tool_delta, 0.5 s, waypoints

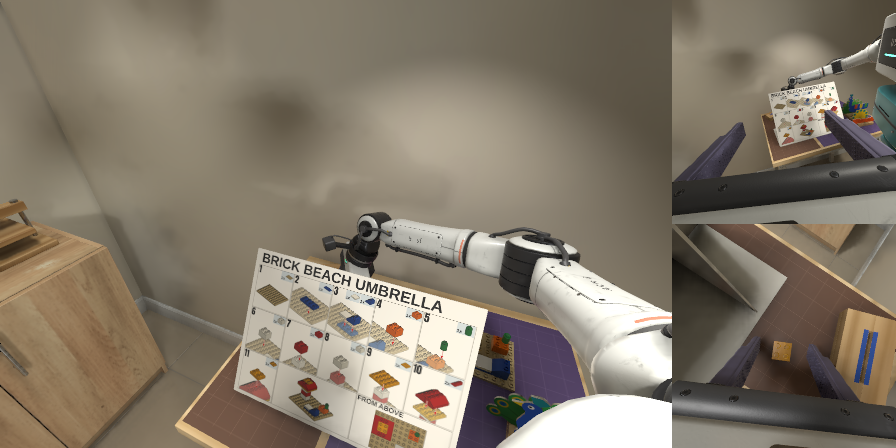R -8 584 530, -36 93 -2, -5 0 100, 76. L -401 241 -6, 59 16 79, 80 -4 -60, 128. Base. Head -37 32. Camera 619, 0 53 85, 100 0 0

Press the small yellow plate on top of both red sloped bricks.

R494499517500500500473 L500500500500500500500 B500500500
